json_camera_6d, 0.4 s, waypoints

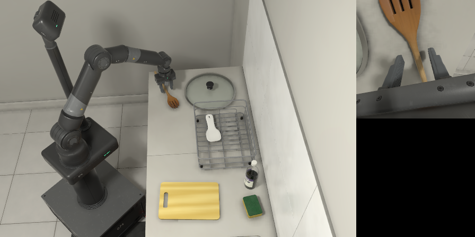R -67 -172 2188, 6 63 77, -91 35 -21, 49. Camera 1630, -6 -63 -78
{"arm": {"position": [-0.067, -0.172, 2.188], "rotation": [0.400, 0.695, -0.598, -0.915, 0.346, -0.210], "gripper": 0.049}}

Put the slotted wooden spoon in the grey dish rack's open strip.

{"arm": {"position": [-0.065, -0.156, 2.209], "rotation": [0.400, 0.696, -0.597, -0.915, 0.347, -0.208], "gripper": 0.049}}
